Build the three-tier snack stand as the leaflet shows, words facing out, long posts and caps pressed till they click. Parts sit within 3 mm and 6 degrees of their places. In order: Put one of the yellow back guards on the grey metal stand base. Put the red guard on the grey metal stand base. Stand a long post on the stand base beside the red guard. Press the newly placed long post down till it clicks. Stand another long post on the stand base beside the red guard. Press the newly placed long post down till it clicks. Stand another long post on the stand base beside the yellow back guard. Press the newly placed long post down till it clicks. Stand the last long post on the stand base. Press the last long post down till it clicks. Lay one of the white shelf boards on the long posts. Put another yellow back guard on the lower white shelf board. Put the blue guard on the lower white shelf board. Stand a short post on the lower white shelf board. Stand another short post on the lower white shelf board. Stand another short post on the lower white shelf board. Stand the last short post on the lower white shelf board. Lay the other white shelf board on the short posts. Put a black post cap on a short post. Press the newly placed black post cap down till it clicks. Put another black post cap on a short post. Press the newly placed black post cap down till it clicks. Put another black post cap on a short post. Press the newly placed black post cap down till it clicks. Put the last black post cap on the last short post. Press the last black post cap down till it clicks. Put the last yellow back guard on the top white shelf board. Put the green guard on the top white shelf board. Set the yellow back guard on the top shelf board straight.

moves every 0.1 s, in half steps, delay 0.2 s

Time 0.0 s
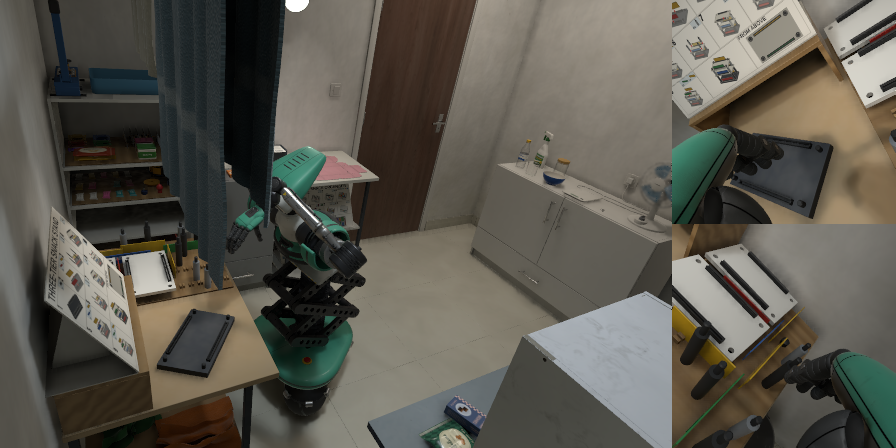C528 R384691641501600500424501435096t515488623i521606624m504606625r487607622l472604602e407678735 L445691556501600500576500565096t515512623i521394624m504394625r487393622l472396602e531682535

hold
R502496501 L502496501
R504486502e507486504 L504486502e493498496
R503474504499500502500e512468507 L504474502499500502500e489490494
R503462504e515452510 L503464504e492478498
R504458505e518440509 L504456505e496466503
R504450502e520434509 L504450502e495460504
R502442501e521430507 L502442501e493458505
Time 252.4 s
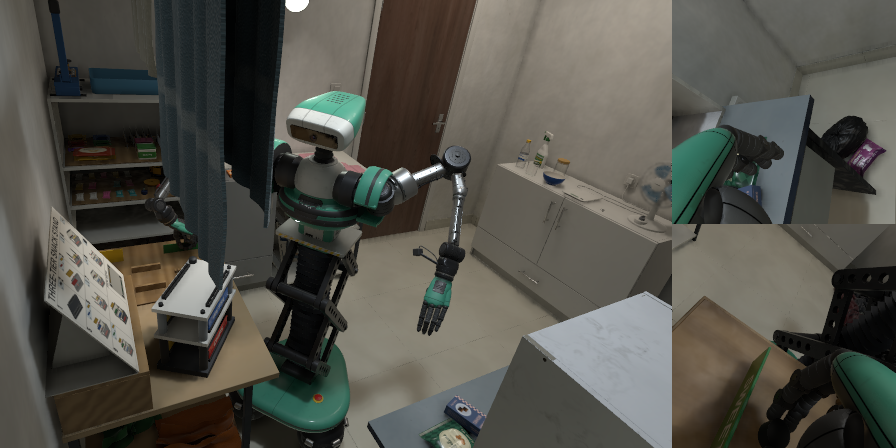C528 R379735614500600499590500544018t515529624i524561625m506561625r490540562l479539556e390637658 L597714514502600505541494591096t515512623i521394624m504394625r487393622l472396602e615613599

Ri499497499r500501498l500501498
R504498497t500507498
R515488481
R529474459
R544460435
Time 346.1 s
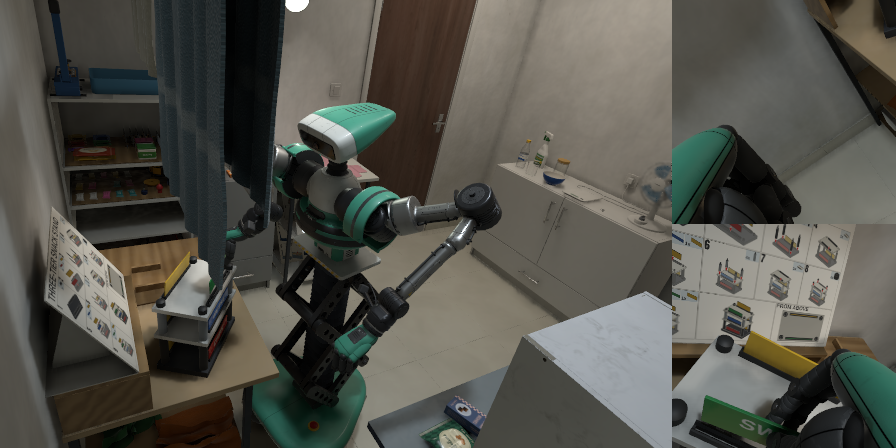C528 R440678496491597479401494512000t514541624i523553626m506554625r490543556l478542551e425613573 L529709449500600500587500549000t521456580i518453624m506456574r490460566l478462560e604606497

R500500500
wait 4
R500498500
hold
hold
R497500501500504500500
R495502502499506502500
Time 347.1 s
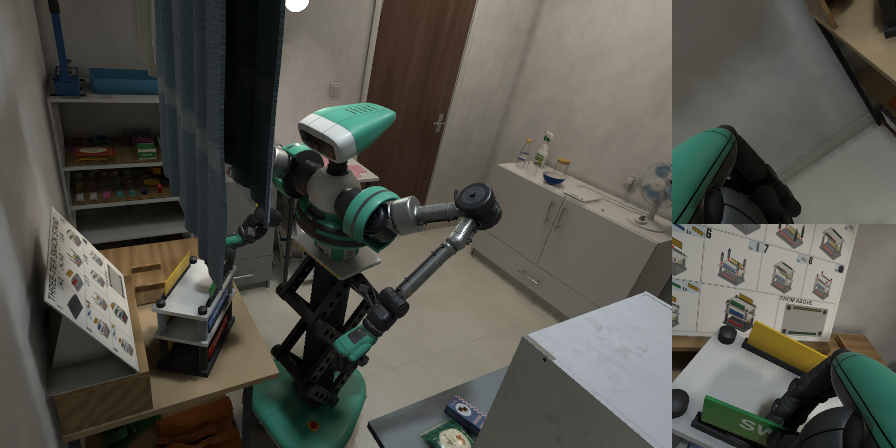C528 R440681496491597479401494512000t514541624i523553626m506554625r490543556l478542551e424615572 L529709449500600500587500549000t521456580i518453624m506456574r490460566l478462560e604606497

hold
R498502499
R500510500
R500518500
R500522500
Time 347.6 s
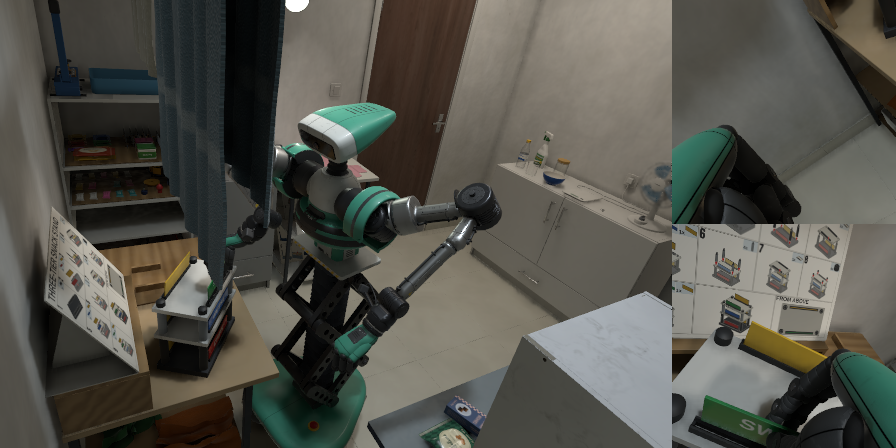C528 R439682496490597479401493515000t514541624i523553626m506554625r490543556l478542551e424616571 L529709449500600500587500549000t521456580i518453624m506456574r490460566l478462560e604606497

R499520497
R499512497
R500506496498500499500
R499504497496500500500
R499506502493500501500e498498504
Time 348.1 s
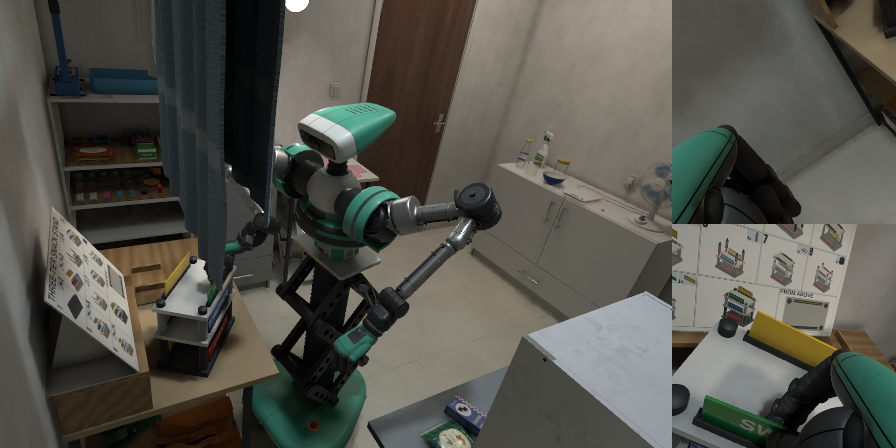C528 R439686495490597479401493515000t514541624i523553626m506554625r490543556l478542551e424618570 L529709449500600500587500549000t521456580i518453624m506456574r490460566l478462560e604606497

R500506504490500502500e496496507
R502506505490500502500
R500506504
hold
hold
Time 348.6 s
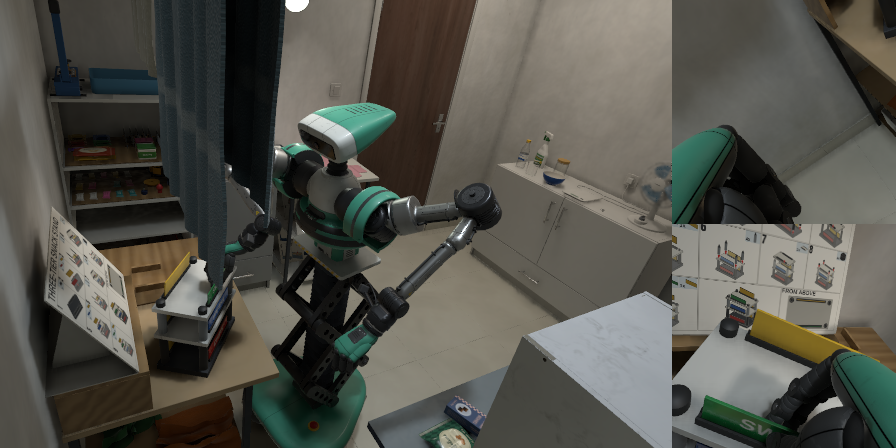C528 R439688496489596472401493515000t514541624i523553626m506554625r490543556l478542551e424618571 L529709449500600500587500549000t521456580i518453624m506456574r490460566l478462560e604606497

hold
R500500500t504524490i498487494m499489495r500500501l501499501
hold
Rt501508497i499496498m500496498r499500500l500501500
Rt499499500i499501500m500501500r500500499l500501499
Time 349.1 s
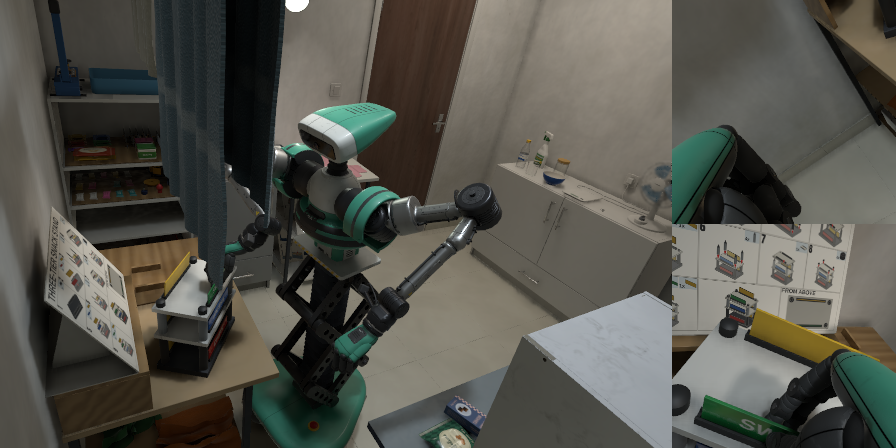C528 R439688496489596472401493515000t515541624i525553625m506554625r490543557l479541552e423618571 L529709449500600500587500549000t521456580i518453624m506456574r490460566l478462560e604606497

Rt499498500i499502500m500502500
Rt500498500i499502500m500502500
Rt500498500i499502500m500503500
R502500501t500495500i499506500m500505500r500500501l500499501
Rt500494500i500506500m500505500r500497503l500498503
Rr500498506l501498506
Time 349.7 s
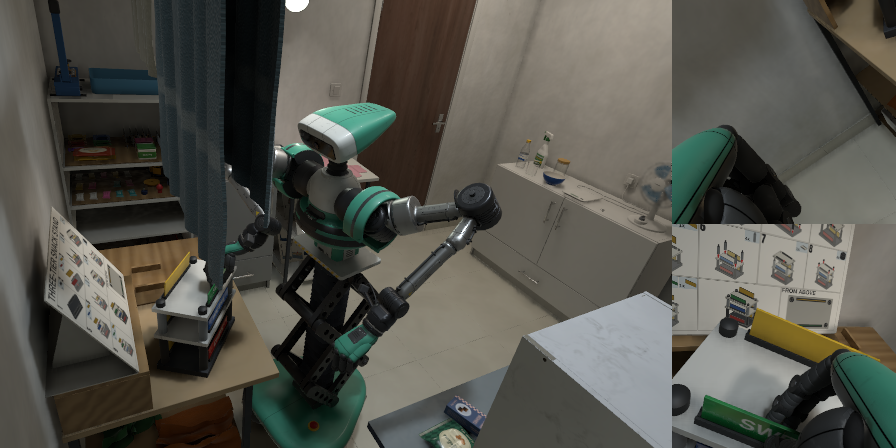C528 R439688496489596472401493515005t514537625i523556625m506557625r490543556l478542551e423618571 L529709449500600500587500549000t521456580i518453624m506456574r490460566l478462560e604606497

Ri501502500r500499504l500499503
R500498500r500500502l501498503
R500488500r500500502l501499503
R500474500l501499503
R500468500r500500502
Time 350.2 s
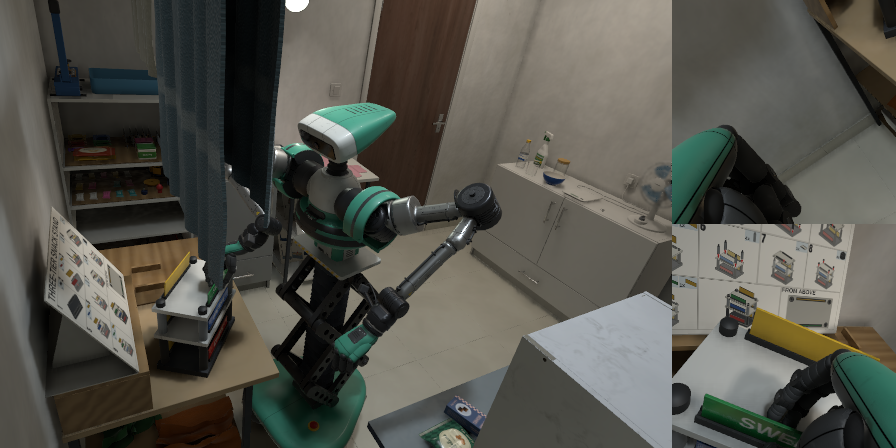C528 R440687496489596472401493515015t514532624i524562625m506562625r490540562l479539557e423618571 L529709449500600500587500549000t521456580i518453624m506456574r490460566l478462560e604606497

R497468501r500500502l500500501
R490462502r500500502
R479456505r500500502l500500501e496478520
R469464506505500498500e495480522
R460478508512498499500t501497500i500503500m500503500
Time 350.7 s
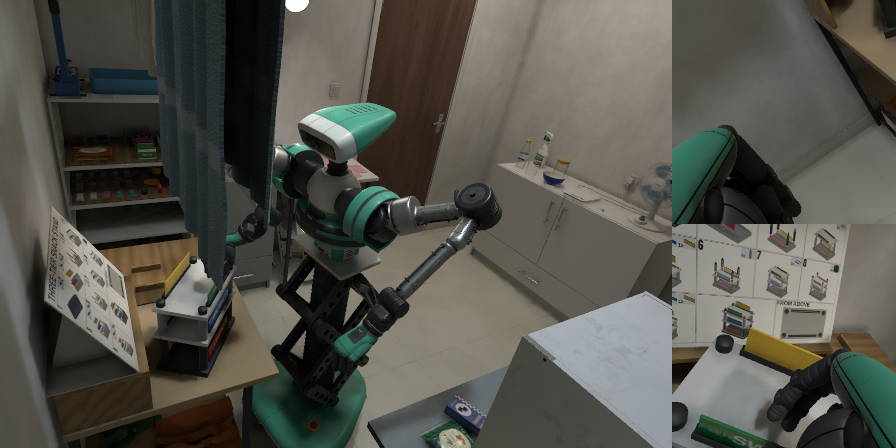C528 R438678496489596473401493515015t514532624i524562625m506562625r490540565l479539559e423614575 L529709449500600500587500549000t521456580i518453624m506456574r490460566l478462560e604606496

R445492509519498499500t501495500i500504500m500505500
R433494512523498499500t500496500
R418498513526496498500i500502500
R411498514526496498500
R418498513523498499500
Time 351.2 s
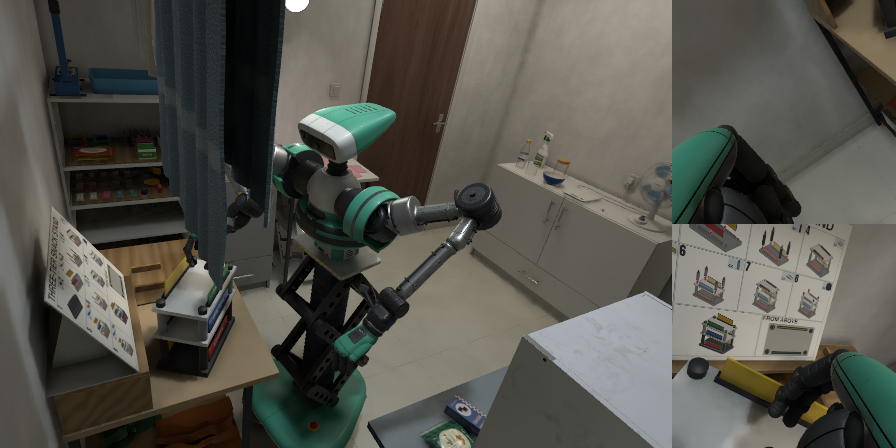C528 R425675498491599486401492513023t515528624i524566625m506566625r490540566l479539560e421613578 L529709449500600500587500549000t521456580i518453624m506456574r490460566l478462560e604606497

R437498512519498499500e496500507
R464500508e501494503
Re502494501
hold
hold
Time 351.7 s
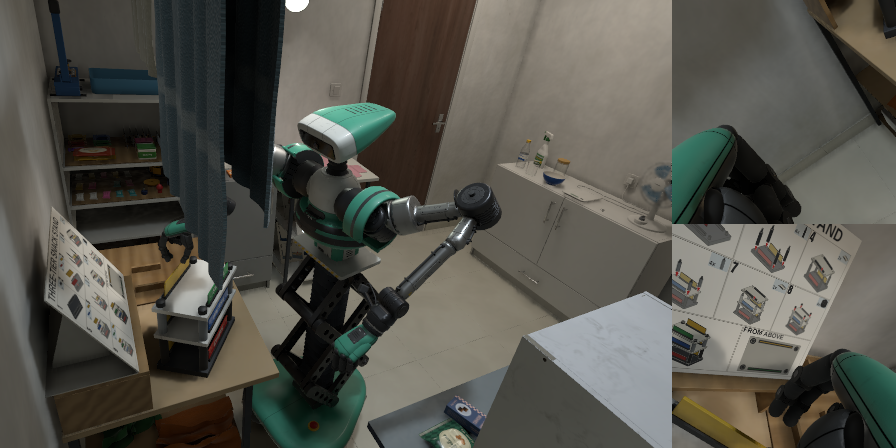C528 R409675502493600502401492509024t515527624i524566625m506567625r490540566l479539560e419613581 L529709449500600500587500549000t521456580i518453624m506456574r490460566l478462560e604606497

hold
R498516499
R498534499t500504500i500498500m500497500
R498544499t500506500i500495500m500495500
R500538500m500495500
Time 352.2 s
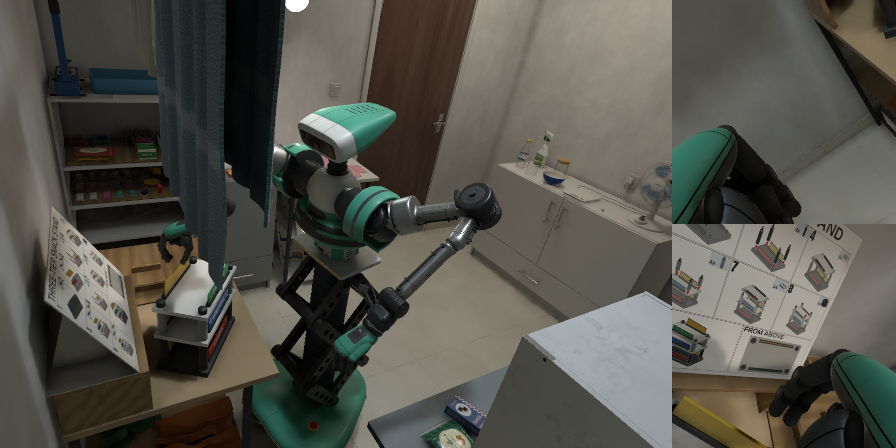C528 R409677501492600501401492509024t515527624i524566625m506567625r490540566l479539560e419614581 L529709449500600500587500549000t521456580i518453624m506456574r490460566l478462560e604606496

R500526500t500505500i500495500m500495500
Rt500505500i500495500m500495500
Rt500505500i500495500m500495500
Rt500505500i500495500m500495500
Rt500505500i500495500m500495500
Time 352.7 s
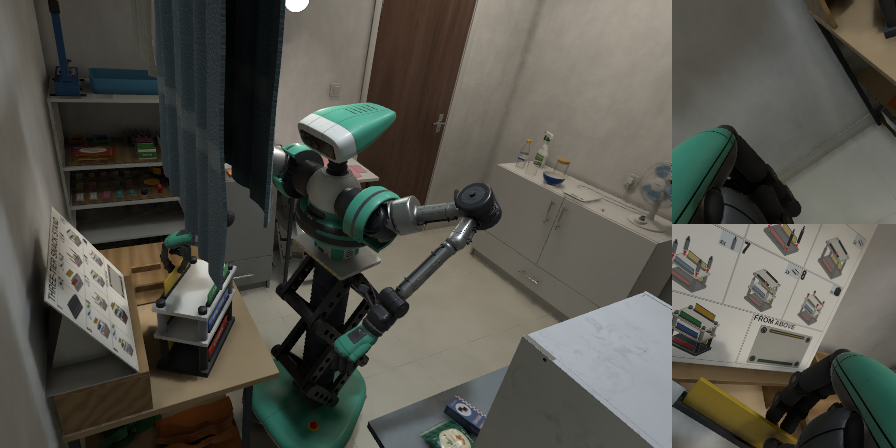C528 R409684501492600501401492509006t515537625i524558625m506557625r490540566l479539560e418617580 L529709449500600500587500549000t521456580i518453624m506456574r490460566l478462560e604606496

Rt500505500i500495500m500495500
Rt500504498i499498499m500498499
Rt501509496i499497498m499497497r500500498l500501498
Rt502517493i498494497m499494496r500500497l501500497
Rt504529486i497487494m499487493l501500497
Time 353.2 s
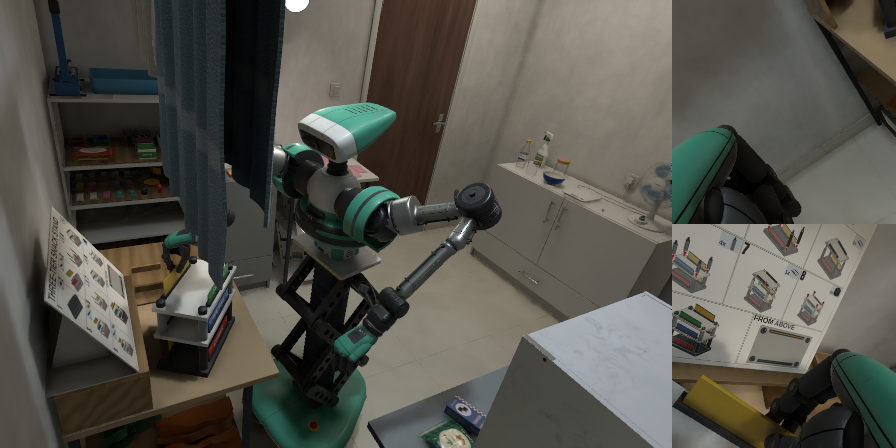C528 R409684501492600501401492509000t515539625i524554626m507554626r490540566l479539560e418617580 L529709449500600500587500549000t521456580i518453624m506456574r490460566l478462560e604606497

R497498501t503526487m499488493l500500499
Rt501508497i499496498m499496498r500500501l500500501
Rt500498500i500501500m499501500
Rt500497500i500502500m500502500l500500501
Rt500497500i500502500m500502500
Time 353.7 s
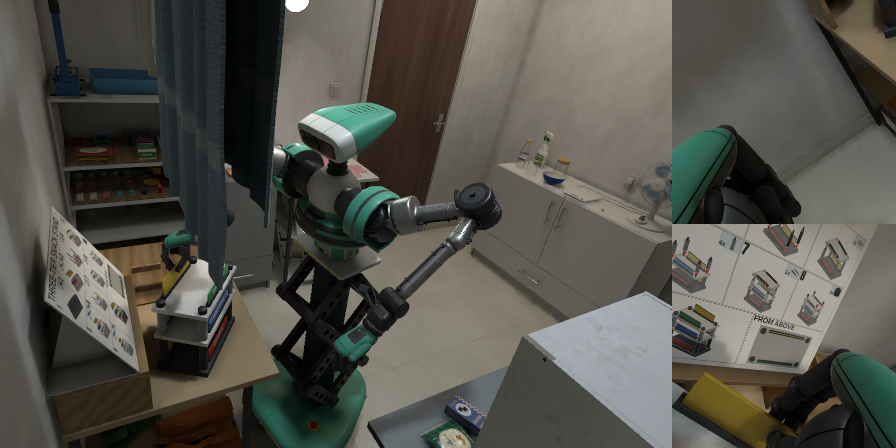C528 R409684501492600501401492509000t515540624i523555625m506555625r490540564l479539558e418617580 L529709449500600500587500549000t521456580i518453624m506456574r490460566l478462560e604606497

Rt500497500i500503500m500502500
Rt500495500i500505500m500505500r500500501
Rt500495500m500505500l500500501
Ri500503500r500500501
hold
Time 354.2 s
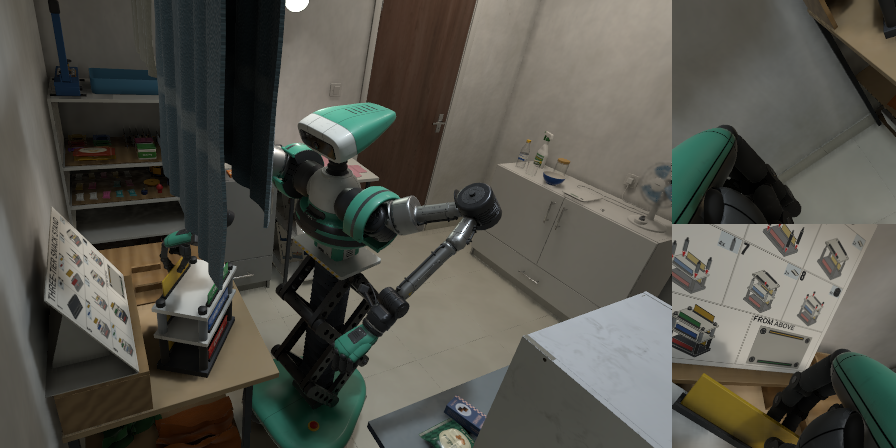C528 R409684501492600501401492509011t515534624i523560625m506560625r490540565l479539558e418617580 L529709449500600500587500549000t521456580i518453624m506456574r490460566l478462560e604606496

R500498500
R500488500r500500501
R502476501
R502470501
R501466503
R496456512
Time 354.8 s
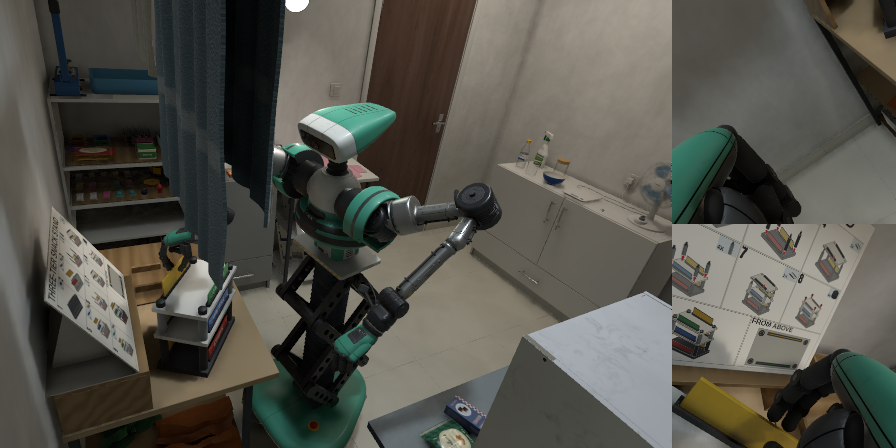C528 R409682501492600501401492509014t515532624i523561625m506562625r490540566l479539559e418616580 L529709449500600500587500549000t521456580i518453624m506456574r490460566l478462560e604606496

R494448524
R488448553e489470555
R480454580e482470581
R476460596e478480597
R474466600t500496500i500504500m500504500e481490601
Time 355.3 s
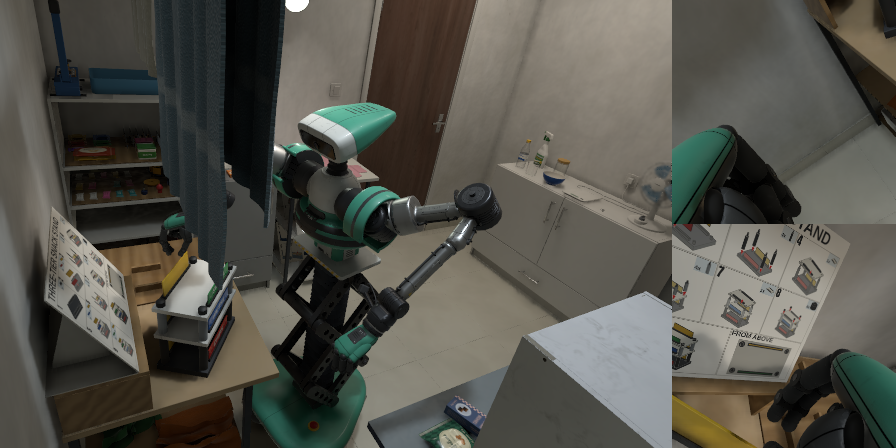C528 R407669509492600501401492509014t515532624i523561625m506562625r490540566l479539559e416610592 L529709448500600500587500549000t521456580i518453624m506456574r490460566l478462560e604606496

R474468600t500490500i500510500m500509500e487494602
R477468599t500485500i500514500m500514500e492498604
R477466599t500483500i500516500m500516500e497506605
R476468596t500483500i500517500m500517500e503512601
R479472586t500487500i500513500m500513500
